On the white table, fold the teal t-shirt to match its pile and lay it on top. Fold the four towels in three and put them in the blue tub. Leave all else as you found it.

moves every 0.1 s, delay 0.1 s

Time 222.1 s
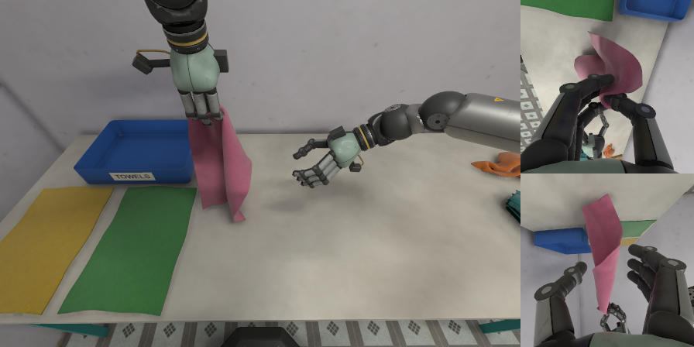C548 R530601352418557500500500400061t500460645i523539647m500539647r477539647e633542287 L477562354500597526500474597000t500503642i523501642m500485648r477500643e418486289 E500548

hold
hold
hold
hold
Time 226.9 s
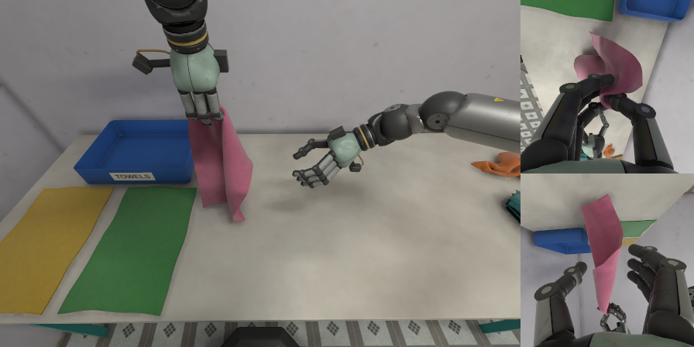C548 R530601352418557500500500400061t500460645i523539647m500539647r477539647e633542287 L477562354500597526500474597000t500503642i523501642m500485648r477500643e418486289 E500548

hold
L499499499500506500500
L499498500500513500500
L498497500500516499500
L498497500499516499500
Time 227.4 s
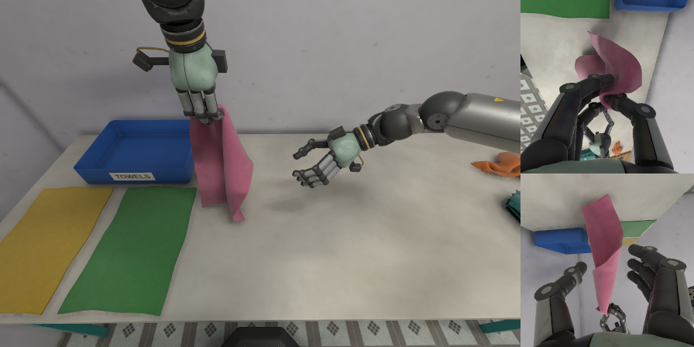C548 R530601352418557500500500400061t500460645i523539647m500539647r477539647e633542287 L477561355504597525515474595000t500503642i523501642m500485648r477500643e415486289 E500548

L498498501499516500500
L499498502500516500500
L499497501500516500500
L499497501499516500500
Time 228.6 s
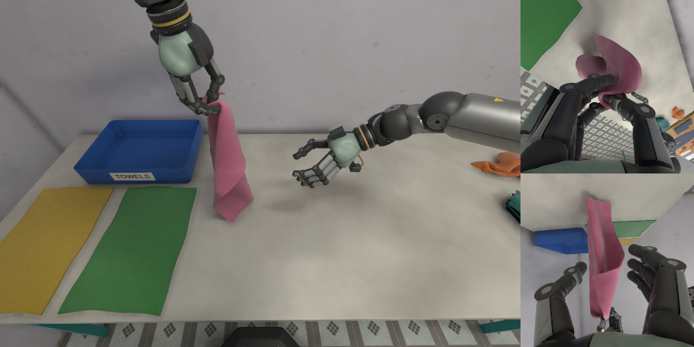C548 R530601352418557500500500400061t500460645i523539647m500539647r477539647e633542287 L477558358517598514575478562000t500502642i523501642m500485648r477501643e414486288 E500548

L500496502500515500500
L499496502500516500500
L499497502500516500500e506503507
L499497502500515500500
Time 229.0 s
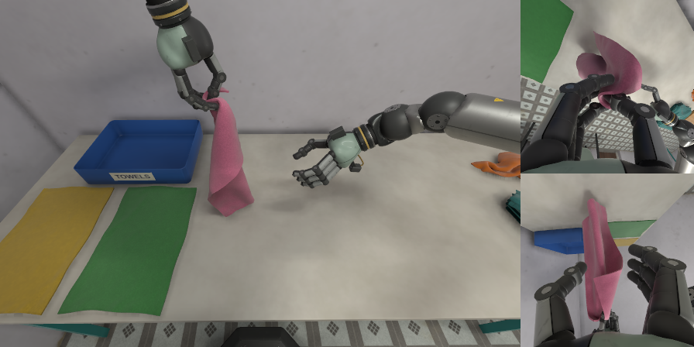C548 R530601352418557500500500400061t500460645i523539647m500539647r477539647e633542288 L477557359519598510588479543000t500502642i523501642m500485648r477501643e416486289 E500548

L499497502500516501500
L499496502500516501500
L500496502500515500500e510501507
L499497501500515500500e509504509
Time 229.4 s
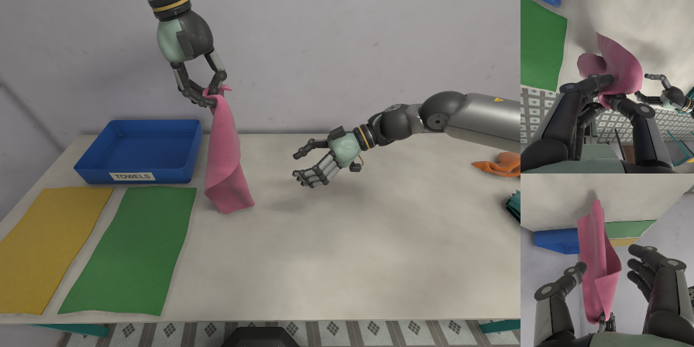C548 R530601352418557500500500400061t500460645i523539647m500539647r477539647e633542287 L477556361519598505596480521000t500502642i523501642m500485648r477501643e420486290 E500548

L499497501500516501500
L499497502500516501500
L499496502500516500500t500484490e513500506
L499497501500516500500e512502508
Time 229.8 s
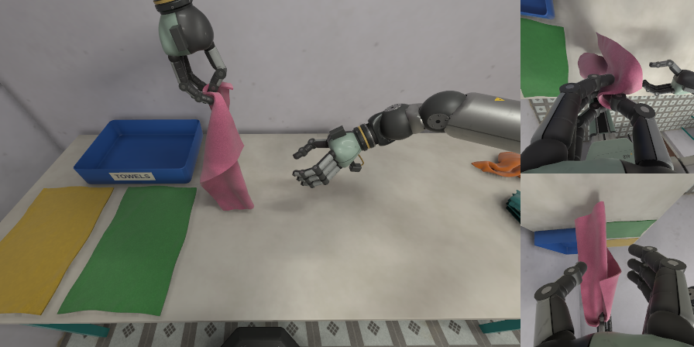C548 R530601352418557500500500400061t500460645i523539647m500539647r477539647e633542287 L477555362519598500598481497000t500502642i523501642m500485648r477502643e425485292 E500548

L499498501500516501500
L499498501500515501500
L499498500501515500500
L499498500501514500500
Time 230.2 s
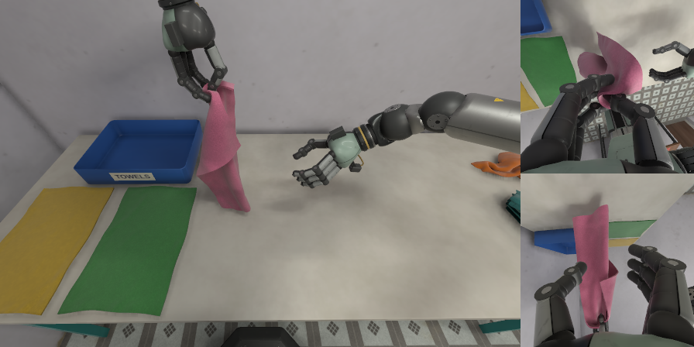C548 R530601352418557500500500400061t500460645i523539647m500539647r477539647e633542287 L477554363517598496595482474000t500502641i523501642m500485649r477502643e430485292 E500548

L499498499500509500500
hold
hold
hold
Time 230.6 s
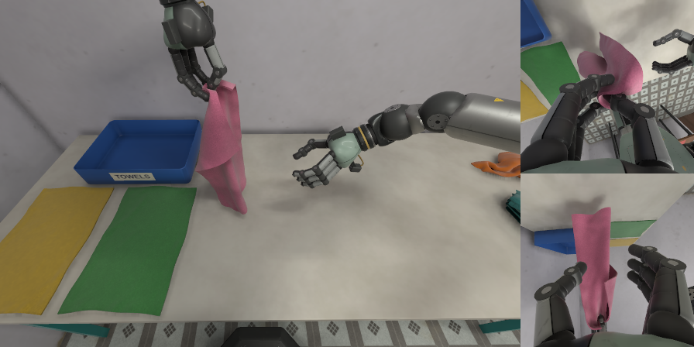C548 R530601352418557500500500400061t500460645i523539647m500539647r477539647e633542287 L477554363517598494593482467000t500502641i523501642m500485649r477502643e432484292 E500548

hold
hold
hold
hold
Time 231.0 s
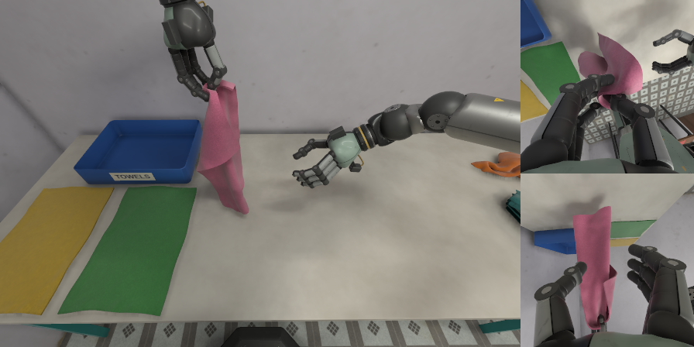C548 R530601352418557500500500400061t500460645i523539647m500539647r477539647e633542287 L477554363517598494593482467000t500502641i523501642m500485649r477502643e432484292 E500548

hold
hold
hold
hold
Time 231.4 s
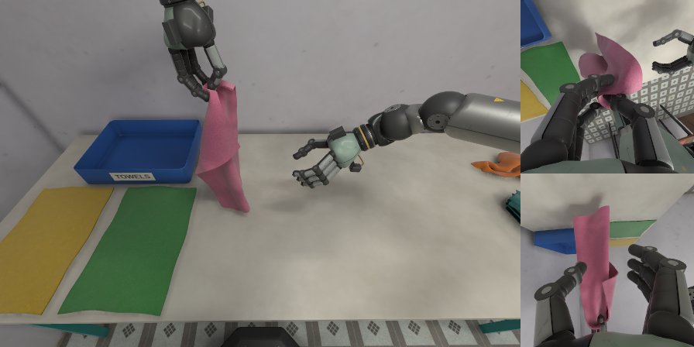C548 R530601352418557500500500400061t500460645i523539647m500539647r477539647e633542287 L477554363517598494593482467000t500502641i523501642m500485649r477502643e432484292 E500548

hold
hold
hold
hold
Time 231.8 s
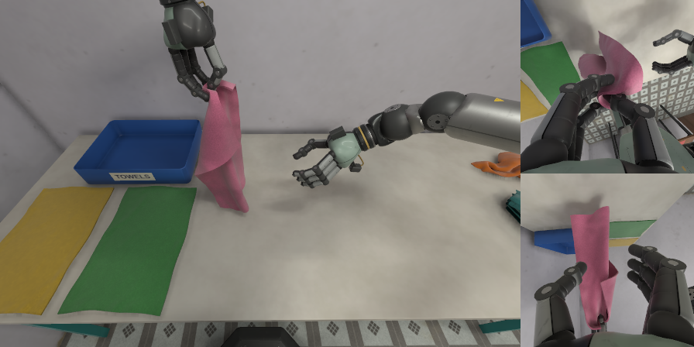C548 R530601352418557500500500400061t500460645i523539647m500539647r477539647e633542287 L477554363517598494593482467000t500502641i523501642m500485649r477502643e432484292 E500548

hold
hold
hold
L499500498500501500500
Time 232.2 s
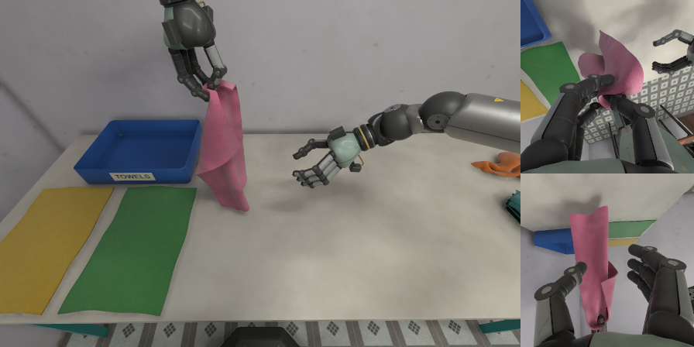C548 R530601352418557500500500400061t500460645i523539647m500539647r477539647e633542287 L477554363517598494593482467000t500502641i523501642m500485649r477502643e432484292 E500548

R498497500500499500500i500499500r500499500
R496492502500496501500 L499499499
R493488504500494502500t500501500m500499500 L498499499
R491486505500494502500
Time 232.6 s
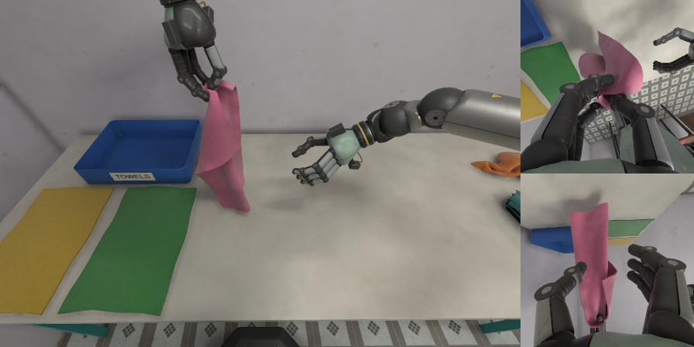C548 R529598353417556496505500400061t500460645i523538647m500539647r477538647e631541290 L477554363516598494593483466000t500502641i523501642m500485649r477502643e433484292 E500548

R490484505500495501500t500502500i500499500r500499500
R489482506500495501500t500501500
R488481506500494501500t500502500m500499500
R487481506499494502500t500501500i500499500r500499500
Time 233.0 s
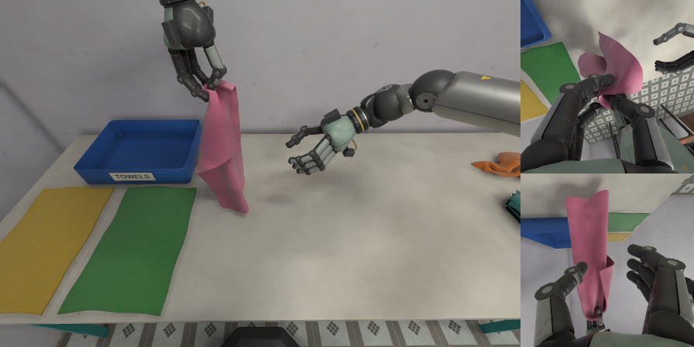C548 R525591356417554489513500401059t500461645i523538647m500538647r477538647e626538295 L477554363516598494593482466000t500502641i523501642m500485649r477502643e432484292 E500548

R486480507499494502500t500502500
R484480507500494501500t500501500i500499500m500499500r500499500
R482480506500494501500t500501500
R481481504500495502500t500505500i500497500m500497500r500497500
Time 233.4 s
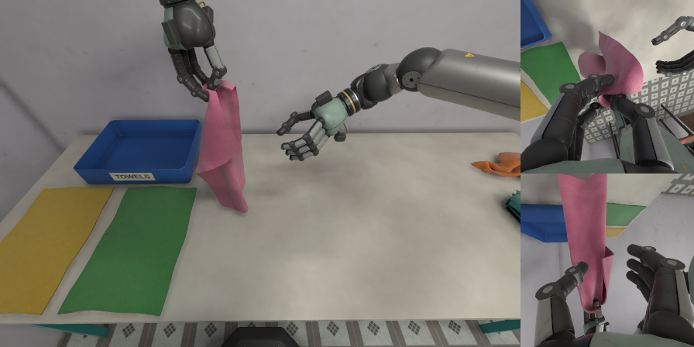C548 R518582359417552480523499403057t500462645i523537647m500537647r477537647e619534302 L477554363516598494593483466000t500502641i523501642m500485649r477502643e433484292 E500548

R480484503500495502500t500501500i500499500m500499500r500499500
R480486502500494502500t500505500i500498500m500497500r500498500
R479488501500494502500t500499500m500499500
R478493499500495501500
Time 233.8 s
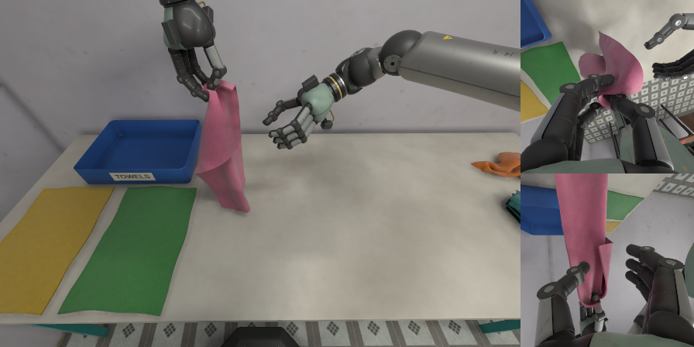C548 R510576361418550473531500405052t500465645i523536647m500535647r477536647e611532307 L477554363516598494593482466000t500502641i523501642m500485649r477502643e433484292 E500548

R479497497500495501500t500499500i500499500r500499500
R481500495500494502500
R483502495499494502500i500499500m500499500r500499500
R486504495499495502500
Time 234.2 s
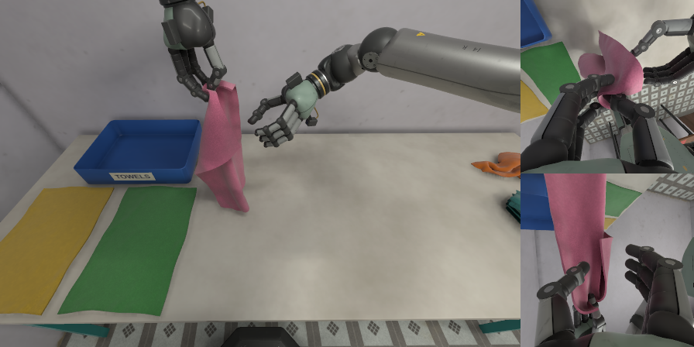C548 R502576359419548466539500408053t500464645i523535647m500535647r477535647e604533312 L477554363516598494593482466000t500502641i523501642m500485649r477502643e433484292 E500548

R490504495500496501500
hold
hold
hold
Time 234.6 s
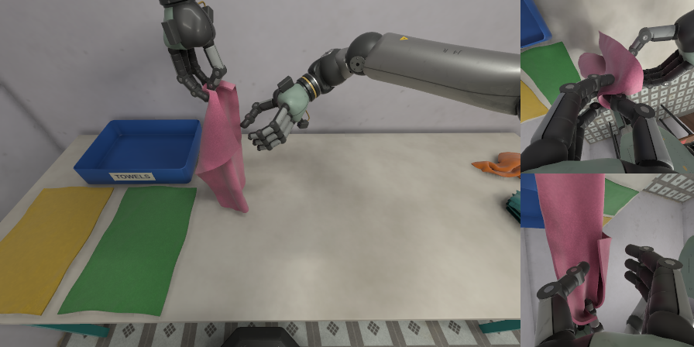C548 R499577358420547463542500409053t500464645i523535647m500534647r477535647e602533313 L477554363516598494593482466000t500502641i523501642m500485649r477502643e433484292 E500548

hold
hold
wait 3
R497500498t500501500i500499500m500499500r500499500
R494502496t500505499i500497499m500497499r500497499
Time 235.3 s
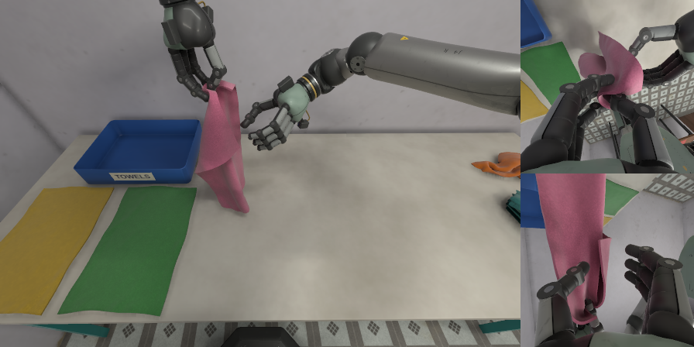C548 R499578358420547463542500409052t500464645i523534647m500534647r477535647e602533314 L477554363516598494593482466000t500502641i523501642m500485649r477502643e433484292 E500548

R492504495t500501500i500499500m500499500r500499500
R491504495t500506499i500497499m500496499r500497499
R490505494t500501500i500499500m500499500r500499500
R490506494t500503500
